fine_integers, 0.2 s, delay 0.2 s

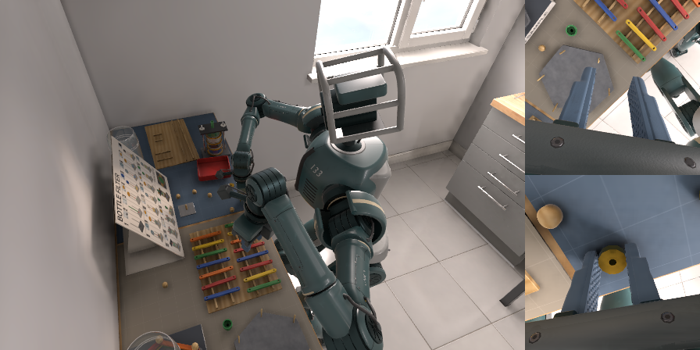R 345 -137 15, 0 0 -100, 16 -99 0, 25. L 303 287 340, 13 -11 -98, -65 -76 0, 32. Base. Camera 296 734 979, -2 -72 -69, -100 2 2
34515,-13663,1548,31297,2526,26,2488,30317,28706,34023,28829,-10538,2498,3241,0,0,0

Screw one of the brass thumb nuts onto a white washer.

35170,-15413,4751,31284,2658,16,0,30313,28686,34053,28829,-10539,2499,3241,-2,4,0
